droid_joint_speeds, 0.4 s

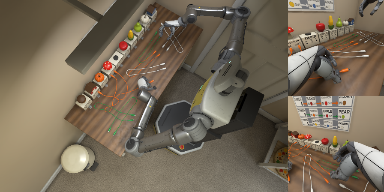R joints 5 83 -13 111 -84 38 -153, 519 -333 202, 0 54 -84, 100 0 0, 40, tips 14 23 134, 25 79 135, 6 79 135, -11 80 131. L joints 39 45 -75 122 26 -41 76, 469 -20 37, -27 -48 -84, -87 49 0, 4, tips 17 -36 122, 19 -66 124, 7 -47 80, -11 -43 71. Torso joints 766. Base. Camera 302 523 1513, 9 -28 -96, -87 -49 6

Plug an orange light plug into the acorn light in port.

[0.00, 0.00, 0.00, 0.00, 0.00, 0.00, 0.00, 0.62, 0.000, 0.000, 0.000, 0.000, 0.000, 0.000, 0.000, 0.000, 0.000, 0.000, 0.000, 0.000, 0.01, -0.01, -0.02, -0.01, -0.01, 0.01, 0.00, 0.96, 0.000, 0.000, 0.000, 0.000, 0.000, 0.000, 0.000, 0.000, 0.000, 0.000, 0.000, 0.000, 0.002, 0.000, 0.000, 0.000]
